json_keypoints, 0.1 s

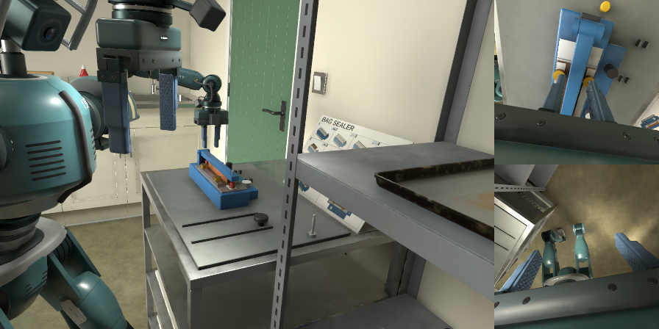R 379 -173 383, 0 0 -100, 0 -100 0, 110. L 227 575 164, 0 -2 -100, 79 61 -1, 33. Base. Camera 577 -549 481, -18 93 -31, 98 21 5
{"right": {"points": [379.1, -172.9, 503.4, 379.2, -107.9, 383.4, 379.2, -237.9, 383.4]}, "left": {"points": [226.6, 576.5, 283.6, 247.5, 590.7, 163.3, 205.6, 558.3, 163.8]}, "base": [0.0, 0.0, 0.000]}

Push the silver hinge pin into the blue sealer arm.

{"right": {"points": [379.2, -173.0, 503.3, 379.2, -107.9, 383.3, 379.2, -237.9, 383.3]}, "left": {"points": [226.6, 576.4, 283.1, 247.5, 590.6, 162.8, 205.6, 558.2, 163.4]}, "base": [0.0, 0.0, 0.007]}
